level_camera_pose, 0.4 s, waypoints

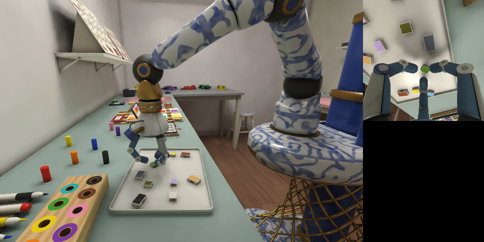R -80 253 441, 0 100 0, -63 0 78, 27, tips 0 -21 132, 19 11 133, -19 11 133. Base. Camera 277, 0 29 96, 100 0 0
R480563360500600500437500578027t500500500i500500500m500500500 B500500500

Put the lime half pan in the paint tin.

R481566360500600500438500579028i498499499m502499499
